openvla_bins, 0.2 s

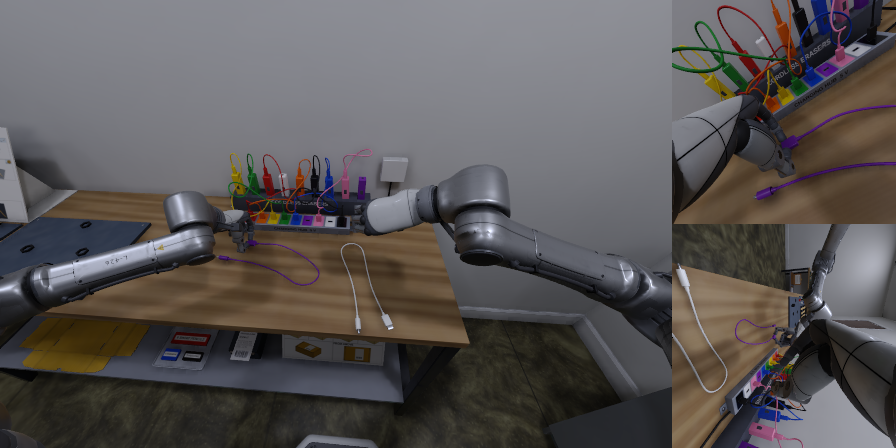R 70 -3 547, -23 1 97, -95 20 -23, 15, tips 15 28 134, 17 73 136, 7 47 80, -11 43 71. L -254 58 707, 8 74 66, -10 67 -74, 2, tips 18 -39 122, 19 -66 123, 7 -47 70, -11 -45 62. Base. Head 4 42. Camera 555, 0 -74 -67

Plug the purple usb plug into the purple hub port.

113 127 124 134 109 119 37 128 128 128 128 128 128 128 128 128 128 128 128 131 127 117 125 152 113 0 128 128 128 128 128 128 128 127 127 128 128 128 128 128 128 128 128
